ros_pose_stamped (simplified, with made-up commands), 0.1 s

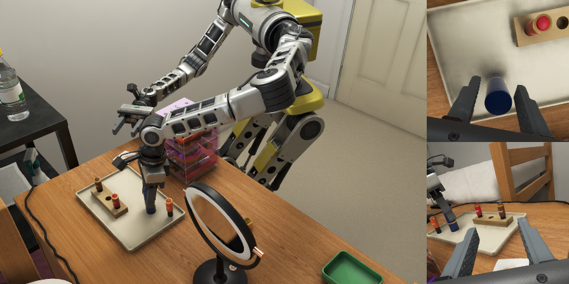R 549 111 90, 51 86 0, 86 -51 0, 51. L 527 387 60, 19 0 -98, 2 -100 0, 44. Base. Camera 576 1144 794, -23 -76 -60, -95 30 -1
right_pose: {position: {x: 0.5486, y: 0.1110, z: 0.0902}, orientation: {x: -0.616, y: -0.348, z: -0.614, w: 0.349}}
right_gripper: {position: 0.0505}
left_pose: {position: {x: 0.5266, y: 0.3868, z: 0.0599}, orientation: {x: -0.996, y: -0.010, z: -0.093, w: 0.001}}
left_gripper: {position: 0.0441}
base: {forward: 0.0000, left: 0.0000, turn_left: 0.000}

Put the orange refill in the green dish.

right_pose: {position: {x: 0.5487, y: 0.1109, z: 0.0904}, orientation: {x: -0.616, y: -0.348, z: -0.614, w: 0.349}}
left_pose: {position: {x: 0.5266, y: 0.3868, z: 0.0669}, orientation: {x: -0.996, y: -0.010, z: -0.093, w: 0.000}}
base: {forward: -0.0001, left: -0.0001, turn_left: 0.000}
